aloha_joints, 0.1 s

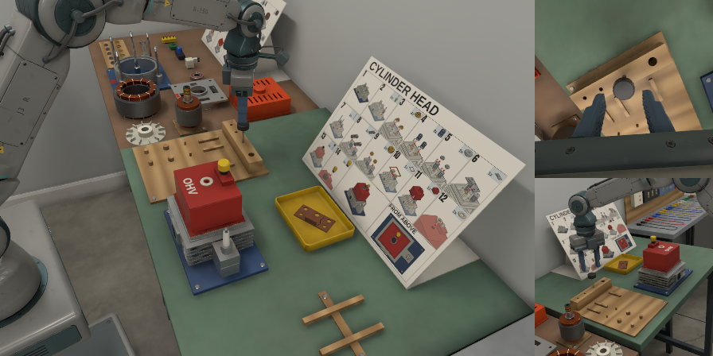R joints -11 35 -4 75 2 70 43, 645 90 934, 1 0 -100, -58 -82 0, 44. Torso joints 401. Base. Camera 188 -606 1454, 46 59 -66, 81 -58 5
[-0.198, 0.609, -0.070, 1.312, 0.037, 1.214, 0.745, 0.40, 0.401, 0.000, 0.000, 0.000]

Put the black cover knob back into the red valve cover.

[-0.198, 0.609, -0.070, 1.317, 0.038, 1.208, 0.746, 0.40, 0.401, 0.000, 0.000, 0.000]
